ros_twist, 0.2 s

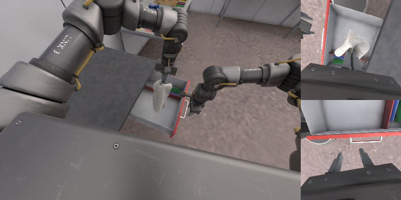R 427 -178 831, 0 0 -100, 100 0 0, 51. L 515 18 966, -17 2 -98, 16 99 -1, 4. Base. Head 12 60. Camera 115 14 1424, 49 10 -87, 21 -98 0

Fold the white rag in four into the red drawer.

right_twist: {linear: {x: 0.000, y: 0.000, z: 0.000}, angular: {x: 0.00, y: 0.00, z: 0.00}}
right_gripper: {position: 0.051}
left_twist: {linear: {x: 0.000, y: 0.000, z: 0.000}, angular: {x: 0.00, y: 0.00, z: 0.00}}
left_gripper: {position: 0.000}
cmd_vel: {linear: {x: 0.000, y: 0.000}, angular: {z: 0.00}}
head: {pan: 0.00, tilt: 0.00}
